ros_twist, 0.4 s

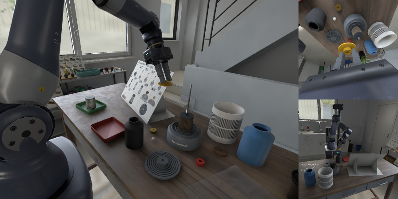R 518 21 278, 2 -48 -88, 100 4 0, 24. Base. Camera 104 -372 438, 59 70 -40, 77 -64 3

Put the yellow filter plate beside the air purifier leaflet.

twist: {linear: {x: -0.116, y: 0.162, z: -0.100}, angular: {x: 0.00, y: 0.00, z: 0.33}}
gripper: {position: 0.000}
cmd_vel: {linear: {x: 0.000, y: 0.000}, angular: {z: 0.000}}
